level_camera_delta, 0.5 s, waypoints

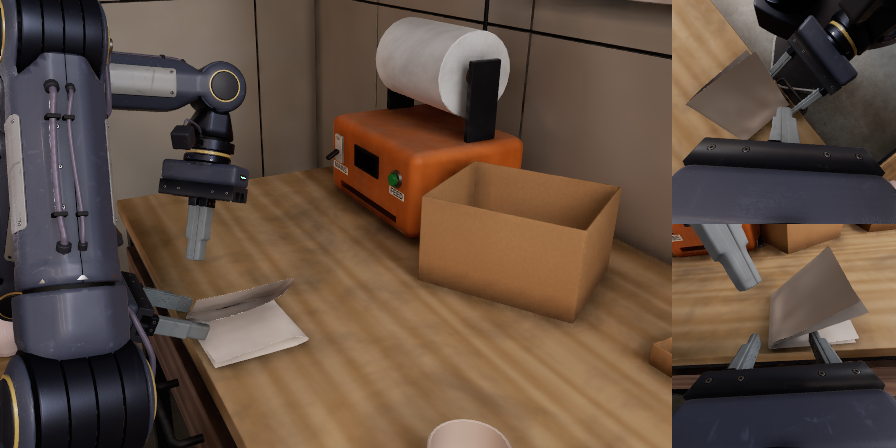R -201 484 804, 79 45 41, 46 0 -89, 70. L -193 403 842, -13 91 -41, -95 0 30, 0. Camera 1383, 0 40 92, 100 0 0

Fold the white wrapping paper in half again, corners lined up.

R489502522499500500439 L500500500
